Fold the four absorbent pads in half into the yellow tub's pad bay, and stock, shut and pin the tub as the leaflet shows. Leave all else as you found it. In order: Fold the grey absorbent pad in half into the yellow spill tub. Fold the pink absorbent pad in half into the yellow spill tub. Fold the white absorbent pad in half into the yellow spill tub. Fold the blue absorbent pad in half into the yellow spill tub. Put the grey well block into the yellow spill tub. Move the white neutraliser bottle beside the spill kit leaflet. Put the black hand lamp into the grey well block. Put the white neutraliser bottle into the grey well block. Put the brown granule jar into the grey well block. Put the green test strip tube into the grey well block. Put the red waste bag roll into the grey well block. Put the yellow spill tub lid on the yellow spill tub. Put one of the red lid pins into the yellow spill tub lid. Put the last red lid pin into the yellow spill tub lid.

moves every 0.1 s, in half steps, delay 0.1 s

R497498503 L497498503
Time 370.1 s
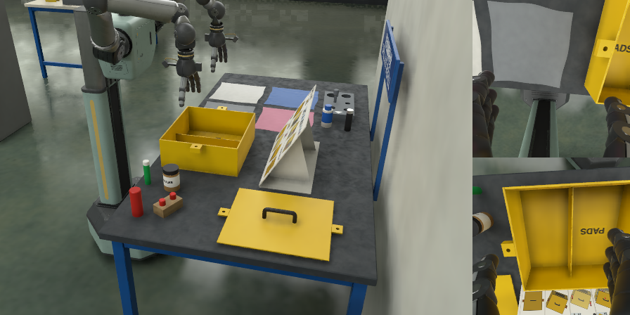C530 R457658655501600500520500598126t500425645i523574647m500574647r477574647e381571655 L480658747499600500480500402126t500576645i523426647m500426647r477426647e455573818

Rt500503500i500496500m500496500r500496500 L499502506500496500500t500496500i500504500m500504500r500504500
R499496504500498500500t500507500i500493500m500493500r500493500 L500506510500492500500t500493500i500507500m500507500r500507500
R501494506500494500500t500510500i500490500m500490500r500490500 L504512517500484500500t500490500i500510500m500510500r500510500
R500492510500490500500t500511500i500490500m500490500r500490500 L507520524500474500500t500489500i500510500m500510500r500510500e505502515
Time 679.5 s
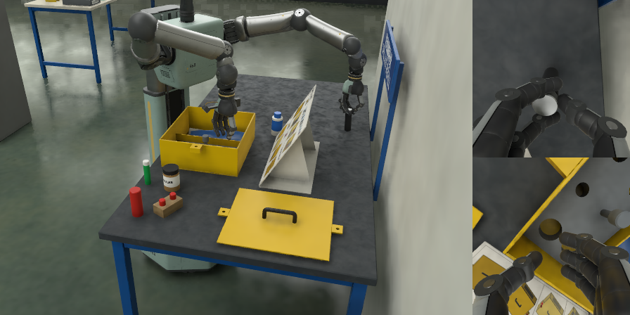C530 R494687632499600500445500583020t500480645i523519647m500518646r477518647e425588625 L632703722500600499586499449024t500515643i523504643m500474647r477507642e574612769

Lt500489496i500501500r500501500
R499498504500498500500t500497500i500503500m500503500r500503500 L498496502
R502498509t500493500i500507500m500507500r500507500 L498492502
R509496516500494500500t500490500i500510500m500510500r500510500 L498486502
R513494525500490500500t500488500i500511500m500511500r500511500 L495478503t500488495i500501500m500520494r500501500
R517494533500490500500t500490500i500509500m500509500r500509500 L491466504
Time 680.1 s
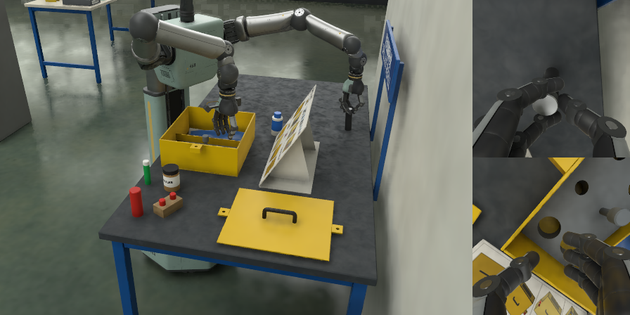C530 R495687634499600500443500582031t500475645i523524647m500524647r477524647e426587625 L632701722500600499586499449024t500515644i523505642m500474647r477508642e573611769

R519494535500488500500 L485452505
R519494535500488500500 L474440506
R517492535500488498500 L459434507
R517494535500488498500 L441440509502498500500
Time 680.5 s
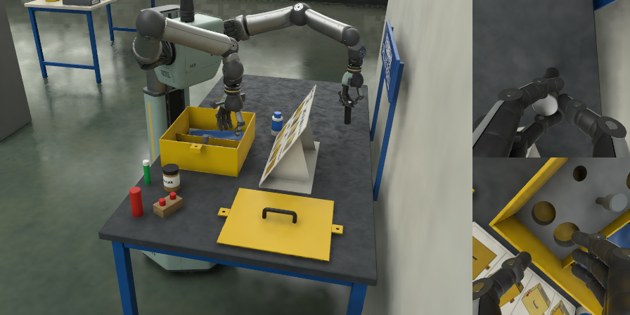C530 R500686641499600500436500577049t500466645i523533647m500533647r477532647e431586627 L629692723500600498586499448024t500515644i523506642m500474647r477508642e572605773

R519494535500488500500 L420452510502496500500
R521494535500488500500 L409464510
R521492535500488500500e531490517 L405472511500496502500e488468555
R519494533502488500500e529490517 L403474511e485468548
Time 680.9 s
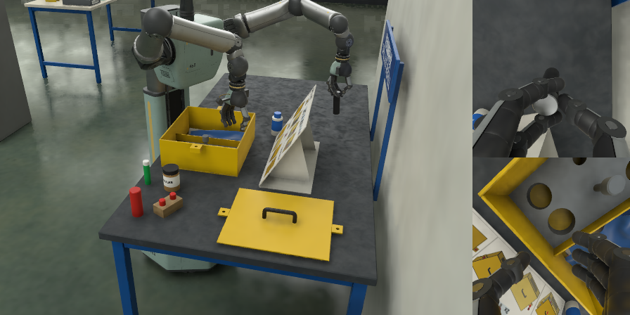C530 R504685649499600500429500571050t500465645i523533647m500533647r477533647e437585630 L614682725501600499587499450024t500515644i523506642m500474647r477508642e571598786

R519494533500488500500 L401472510500496502500e482468541
R517494533500488498500 L401474510e482470535
R519494533500488498500 L401474510500496502500e485478529
R519494533500488500500 L402474508500496502500e486482526
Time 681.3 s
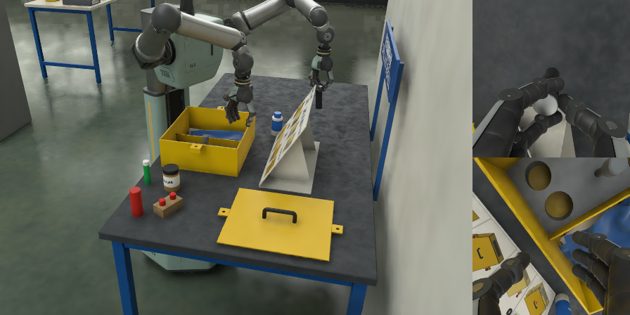C530 R509684656499600500423500564050t500465645i523533647m500533647r477533647e443583633 L593676727500600499588499452024t500515643i523506642m500474647r477508642e567591797

R519494535500486500500 L404474509500496502500t500489496m500521493e479472520
R519492533500488500500 L404474509e478472516
R517492533500488498500 L406474509502496500500e485480513
R513494525500490498500 L423478507e492488508
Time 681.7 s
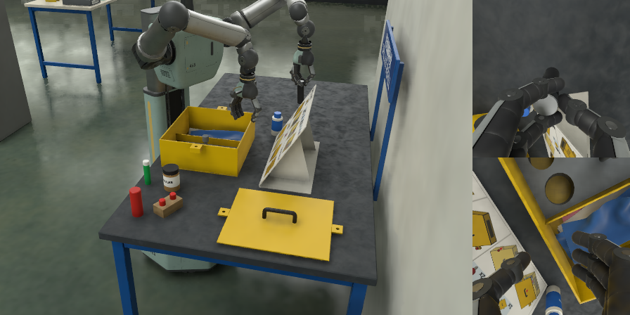C530 R514683663499600500417499556050t500465645i523533647m500533647r477533647e449582638 L573671730501600498589499455024t500516644i523506642m500474647r477508642e563585803

R510496519500494500500 L446484504500498502500e493492505
R506498510502496500500 L469492501
L487496501
hold
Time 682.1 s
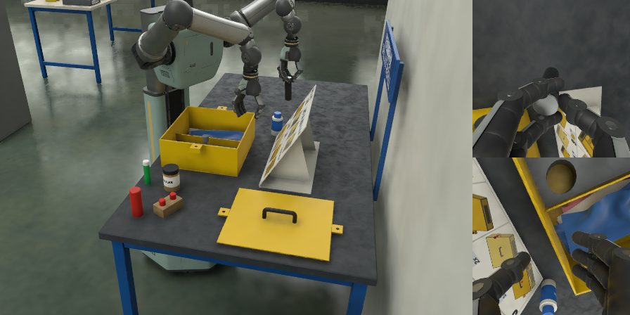C530 R516682668499600500414499552050t500465645i523533647m500533647r477533647e452581640 L561668731500600499590499457024t500516644i523506642m500475647r477508642e561584805

hold
hold
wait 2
R496498499
hold
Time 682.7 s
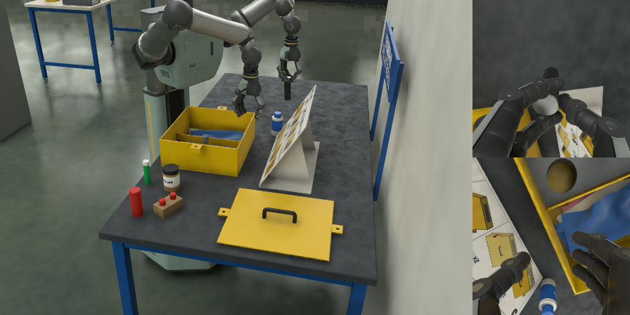C530 R516682668499600500414499552050t500465645i523533647m500533647r477533647e452581640 L560668731500600499590500456024t500516644i523506642m500475647r477508642e561584805

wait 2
B500500504
B500500515
B499500530
B499499545
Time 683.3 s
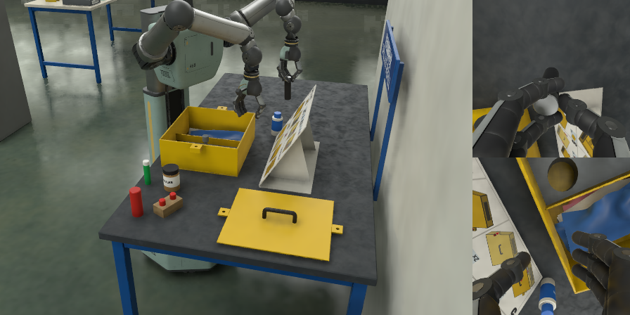C530 R518682669499600501413499550050t500465645i523533647m500533647r477533647e454581640 L561668733500600499591500458024t500516644i523506642m500475647r477508642e560584808

B499499557
B499500565
B499500570
B499499568
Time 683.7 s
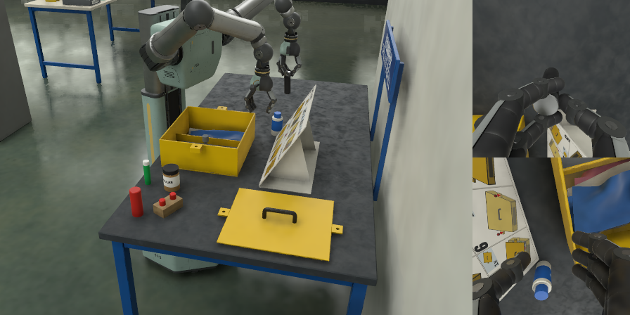C530 R530682683499600500406499535050t500465645i523533647m500533647r477533647e472581644 L562668753500600499596500473024t500516644i523506642m500475647r477508642e549584827

Lt500489496m500522492 B499499566
B499499558
B499500545
B499500531
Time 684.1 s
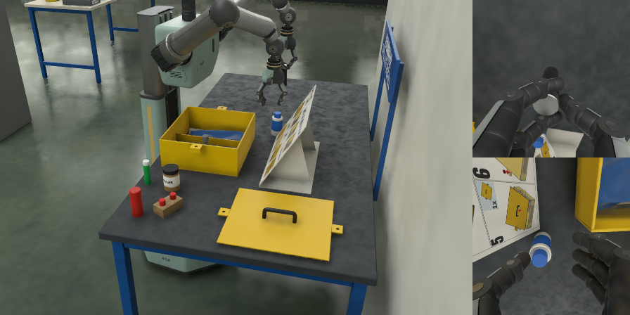C530 R542682702499600500401499517050t500465645i523533647m500533647r477533647e492581653 L560668777500600499600500492024t500516644i523506642m500475647r477508642e533584847

B500500515
hold
hold
hold
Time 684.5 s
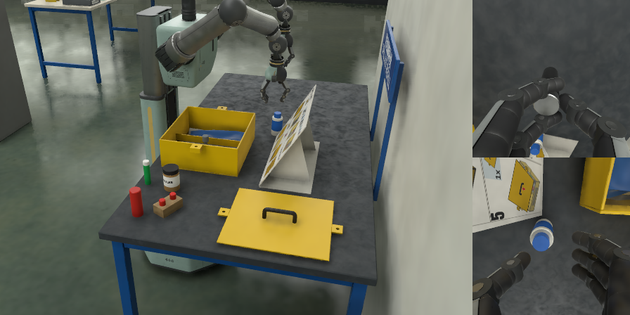C530 R544682708499600500401499511050t500465645i523533647m500533647r477533647e498581656 L558668784500600499600500498024t500517644i523506642m500475647r477508642e527584852

hold
hold
R500502500
R502506500
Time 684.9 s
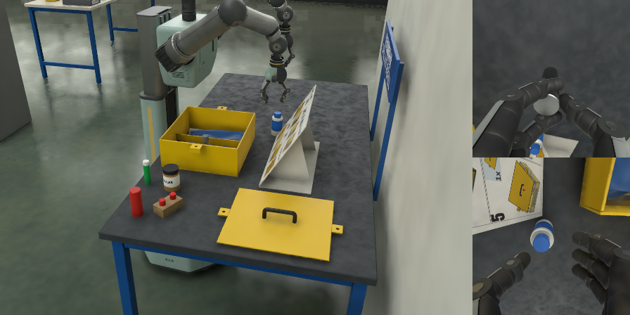C530 R544682708499600500401499511050t500465645i523533647m500533647r477533647e497581656 L558668784500600499600500498024t500517644i523506642m500475647r477508642e527584852

R503514503
R507518506
R509522506
R509522506
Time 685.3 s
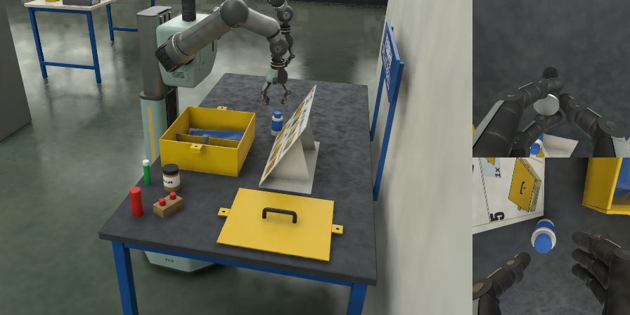C530 R546685709499600500401499511050t500465645i523533647m500533647r477533647e500583657 L558668784500600499600500498024t500517644i523506642m500475647r477508642e527584852

R509522506
R509518506
R505514503
R502508502
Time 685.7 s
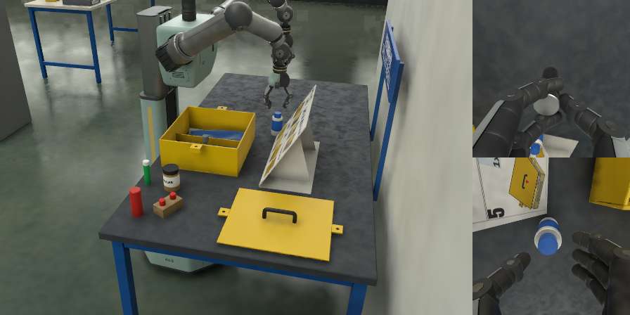C530 R548689711499600500401499511050t500465645i523533647m500533647r477533647e503586659 L558668784500600499600500498024t500517644i523506642m500475647r477508642e527584852

hold
R498500500
hold
hold
R498502498
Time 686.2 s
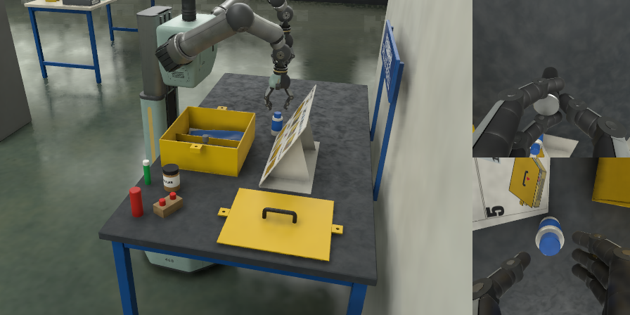C530 R549691711499600500401499511050t500465645i523533647m500533647r477533647e504587660 L558668784500600499600500498024t500517644i523506642m500475647r477508642e527584852

R498506498
R498514500
R498520500
R497524497
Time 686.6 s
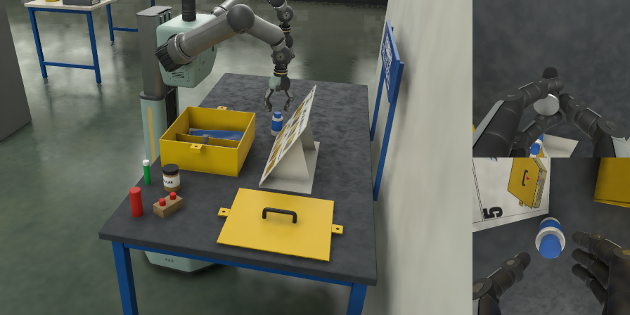C530 R549693711499600500401499511050t500465645i523533647m500533647r477533647e504588660 L558668784500600499600500498024t500517644i523506642m500475647r477508642e527584852

R497526497
R498526498
R498522500
R498516500
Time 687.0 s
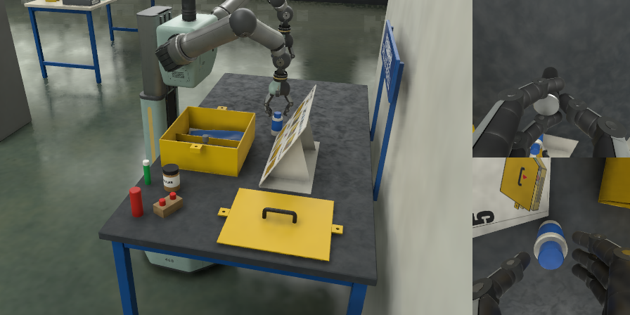C530 R549699711499600500401499511050t500465645i523533647m500533647r477533647e507591659 L558668784500600499600500498024t500517644i523506642m500475647r477508642e527584852

R498510498
hold
R496500499
hold
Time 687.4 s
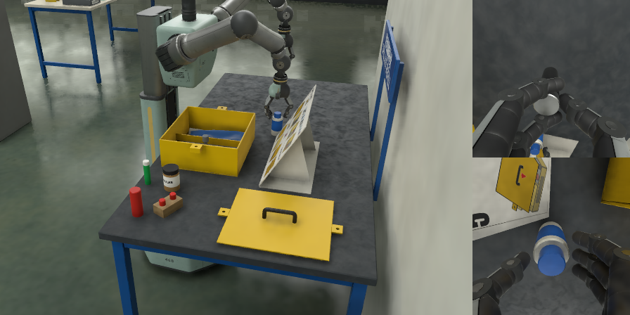C530 R549701711499600500401499511050t500465645i523533647m500533647r477533647e507593660 L558668784500600499600500498024t500517644i523506642m500475647r477508642e527584852

hold
Rt500502500i500498500m500498500r500498500
Rt500505500i500495500m500495500r500495500
hold
Rt500506500i500495500m500495500r500495500
Rt500506500i500495500m500495500r500495500
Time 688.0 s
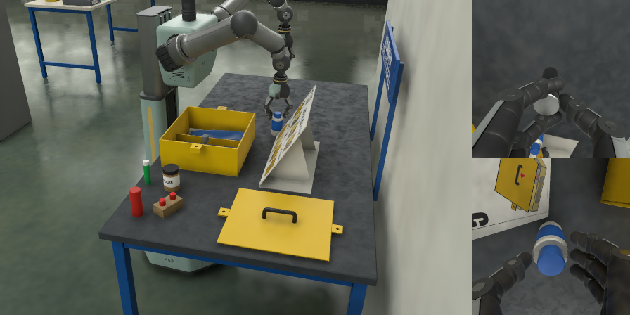C530 R549701711499600500401499511043t500468645i523530647m500529647r477529647e507593659 L558668784500600499600500498024t500517644i523506642m500475647r477508642e527584852

Rt500506500i500495500m500495500r500495500
Rt500506500i500495500m500495500r500495500
Rt500506500i500495500m500495500r500495500
Rt500506500i500495500m500499500r500495500
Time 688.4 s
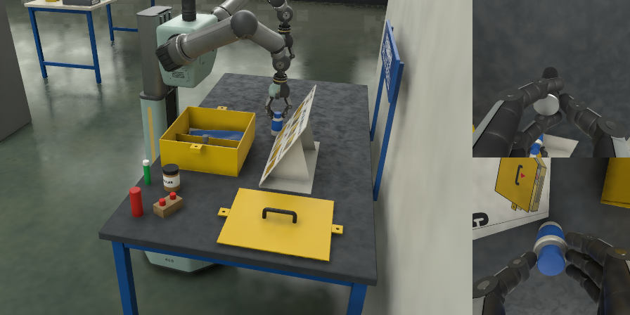C530 R549701711499600500401499511032t500474645i523524647m500524647r477524647e507593659 L558668784500600499600500498024t500517644i523506642m500475647r477508642e527584852

Rt500501500i500495500r500495500
Rt500501499i500495500r500495500
Ri500495500m500499500r500495500
Ri500495500r500498500
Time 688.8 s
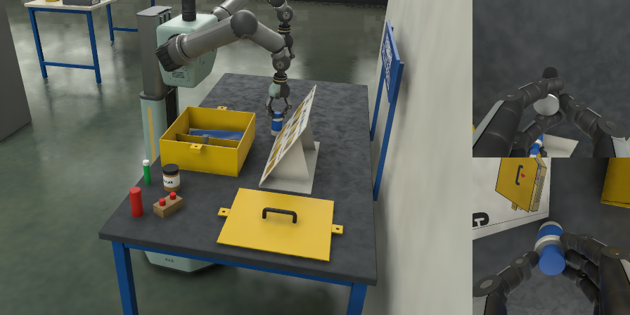C530 R549701711499600500401499511030t500476646i523518647m500524647r477518647e507593659 L558668784500600499600500498024t500517644i523506642m500475647r477508642e527584852

Ri500495500r500500499
Ri500495500
Ri500495500
Ri500495500
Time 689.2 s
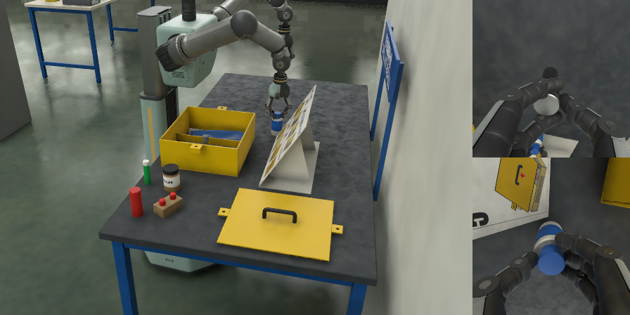C530 R549701711499600500401499511031t500475645i523513647m500524647r477518646e507593659 L558668784500600499600500498024t500517644i523506642m500475647r477508642e527584852

Rt500501500i500494500r500501501
Ri500494500
Ri500498499m500499499
Rt500510497i500495497m500494498r500496498
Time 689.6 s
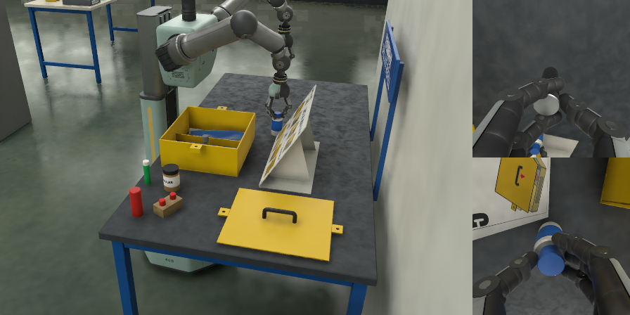C530 R549701711499600500401499511030t500475645i523509648m500524647r477518647e507593660 L558668784500600499600500498024t500517644i523506642m500475647r477508642e527584852

Rt500519493i500491495m500490497r500491497
Rt500516494i500492496m500492498r500493497
Rt500512495i500496498r500494498
Rt500507498i500501501m500491498r500498500
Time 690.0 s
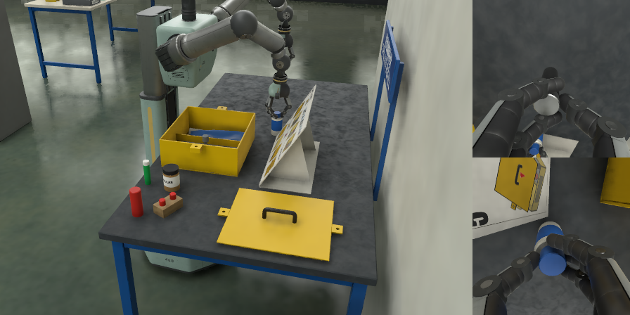C530 R549701711499600500401499511027t500480644i523503644m500525647r477515645e507593660 L558668784500600499600500498024t500517644i523506642m500475647r477508642e527584852

Rm500490498r500499500
hold
R498500498
R498498498
R498492498t500508498i500499500m500489498r500498500
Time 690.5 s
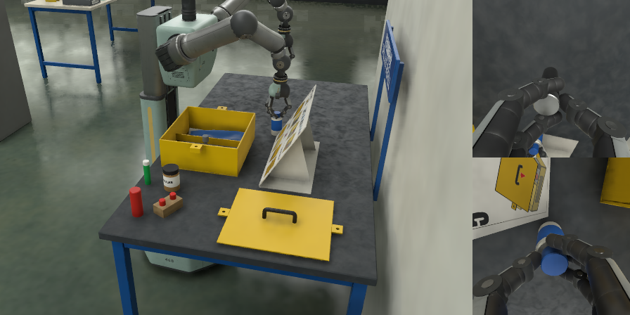C530 R549701711499600500401499511027t500480644i523503645m500525647r477515645e507593660 L558668784500600499600500498024t500517644i523506642m500475647r477508642e527584852

R498484500t500509497i500498499m500488497r500497499
R498474500t500510496r500496499e493482505
R498460500500502500500t500511496i500497499m500488497r500496499e487474503
R494444499500506500500t500512496m500487497r500495499
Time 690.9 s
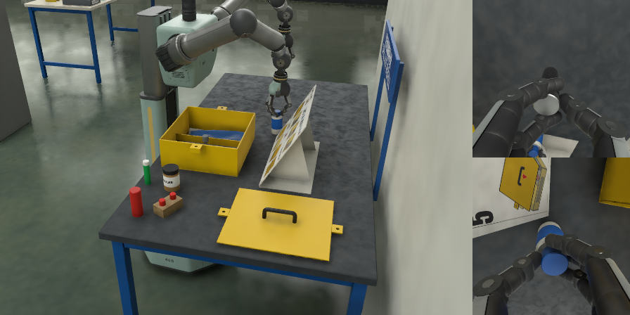C530 R549698711499600500401499511026t500480644i523502644m500524647r477514645e506591660 L558668784500600499600500498024t500517644i523506642m500475647r477508642e527584852

R492432500500510500500t500513495
R490426500500512500500t500514495i500498499m500486496r500495498
R490426500500512500500t500515494i500498499m500485496r500494498
R489426502500512500500i500498499r500493498
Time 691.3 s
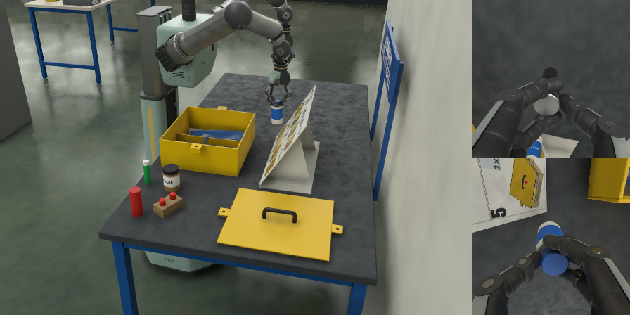C530 R548685711499600500402499518026t500481644i523500644m500525647r477514646e501584659 L558668784500600499600500498024t500517644i523506642m500475647r477508642e527584852

R489426502500512500500t500516493i500498499m500484495
R490432500500510500500t500517493i500498499m500483495r500493497e473466508
R492450500500508500500
R494468501t500518493i500498500m500482495r500492497
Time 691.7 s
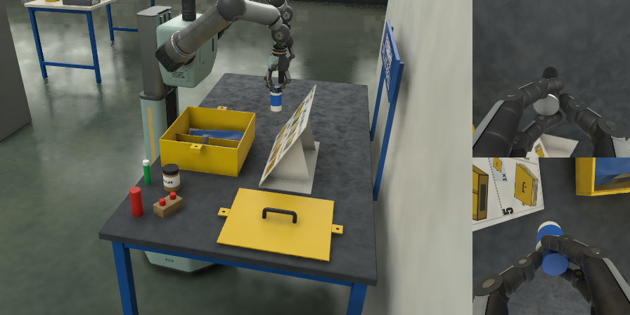C530 R546669711499600500403499526025t500481644i523498643m500525647r477514646e495577659 L558668784500600499600500498024t500517644i523506642m500475647r477508642e527584852

R496484499500502500500t500519492i500498499m500481494
hold
Rt500520491i500498499m500480494r500490497
hold
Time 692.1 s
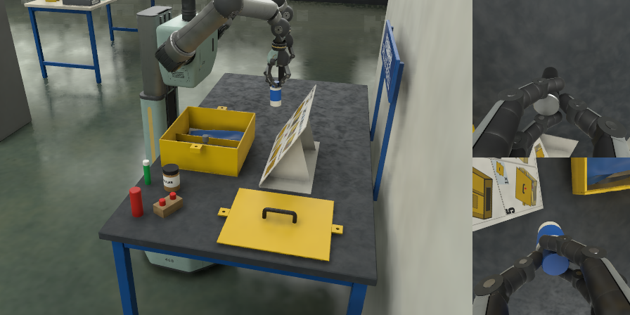C530 R546665711499600500404499528025t500482644i523496642m500525647r477514646e493575659 L558668784500600499600500498024t500517644i523506642m500475647r477508642e527584852

hold
B499497493
B496492480
B494486466
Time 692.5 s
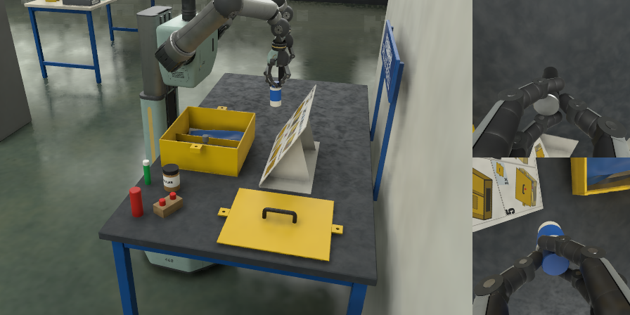C530 R545665711499600500404499529025t500482644i523494641m500525647r477513646e492575659 L558668783500600499600500497024t500517644i523506642m500475647r477508642e528584851

B491480454
B489476443
B487473435
B486471429
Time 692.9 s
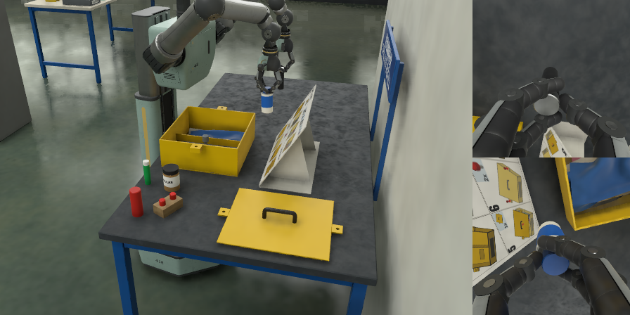C530 R533665690499600500409499541025t500482644i523494641m500525647r477513646e473575645 L555668760500600499599500484024t500517644i523506642m500475647r477508642e534583832

B486471428
B485470426
B486471428
B488474435
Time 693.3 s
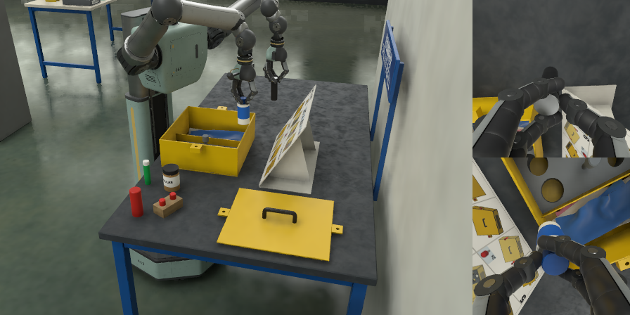C530 R506665661499600500420499560025t500482644i523494641m500525647r477513646e439575631 L543668725500600499593500463024t500517644i523506642m500475647r477508642e538584799

B489477442
B491482455
B494486467
B497492481
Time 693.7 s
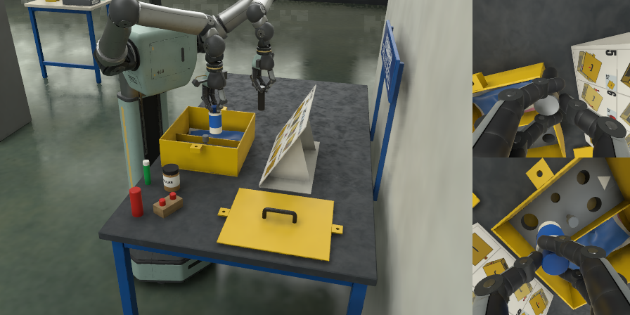C530 R481665642500600501431499573025t500482644i523494641m500525647r477513646e410575624 L528668698500600499585500448024t500517644i523506642m500475647r477508642e537584773

hold
hold
hold
hold
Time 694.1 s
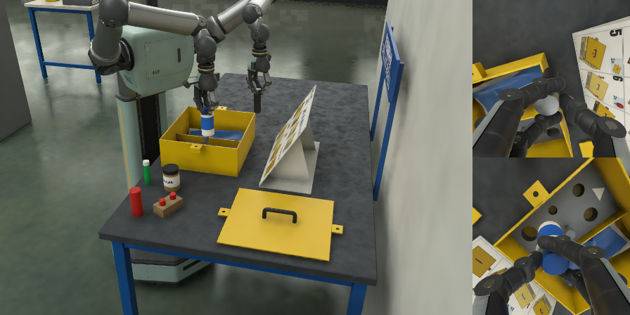C530 R476665639500600501434499575025t500482644i523494641m500525647r477513646e404575623 L525668694500600499583500445024t500517644i523506642m500475647r477508642e536584768

hold
hold
hold
hold
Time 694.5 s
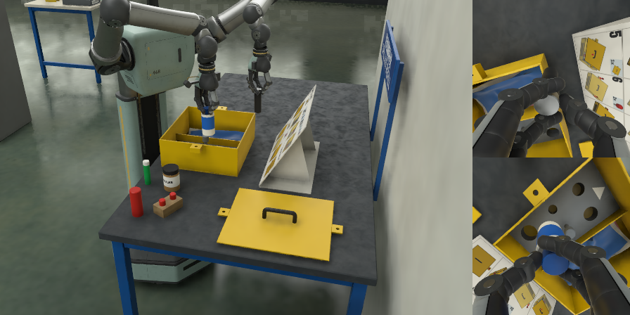C530 R476665639500600501434499575025t500482644i523494641m500525647r477513646e404575623 L525668694500600499583500445024t500517644i523506642m500475647r477508642e536584768

R504498499
R513500495502502500500
R527502490502506502500
R538504484502508502500
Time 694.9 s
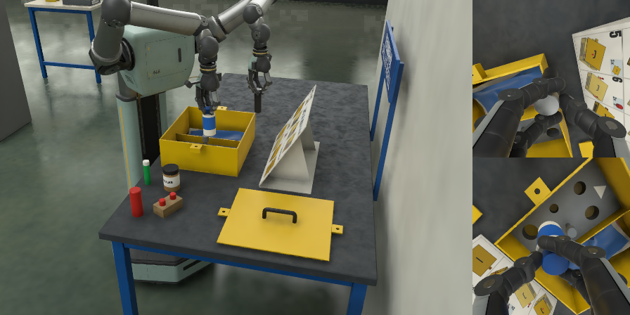C530 R478665639499600501434499575025t500482644i523494641m500525647r477513646e405575624 L525668694500600499583500445024t500517644i523506642m500475647r477508642e536584768

R545504482503508503500
R545506482503508503500t500519492m500479493r500490496
R543508483502508502500
R538512484502508502500
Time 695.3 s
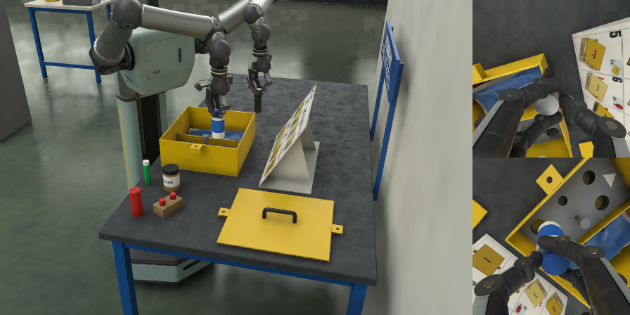C530 R488667635497600504439495579025t500482644i523494641m500525647r477513646e415578627 L526668694500600499583500445024t500517644i523506642m500475647r477508642e536584768

R525520489502506500500
R509528496
R500530498500502498500
R496532499
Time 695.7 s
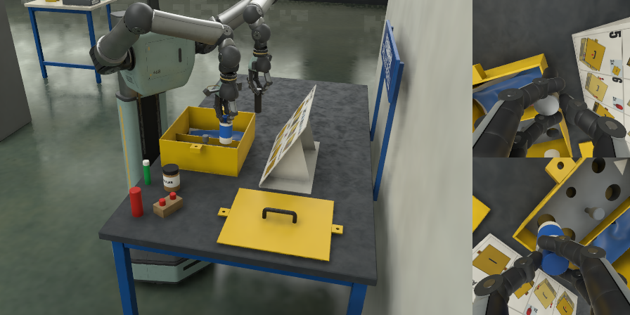C530 R494672633495600505443493582025t500482644i523494641m500525647r477513646e422582628 L526668694500600499583500445024t500517644i523506642m500475647r477508642e536584768

R496532499500502500500
R498532500
R500530500498502500500
R498530500
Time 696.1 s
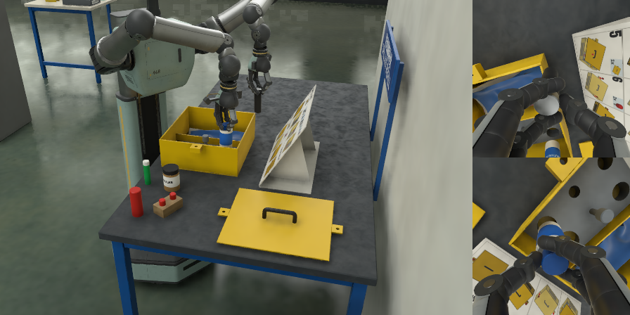C530 R494679632495600505444493582025t500482644i523494641m500525647r477513646e423586626 L525668694500600499583500445024t500517644i523506642m500475647r477508642e536584768

R496530499500502498500
R496528499
R498520500
R498510500
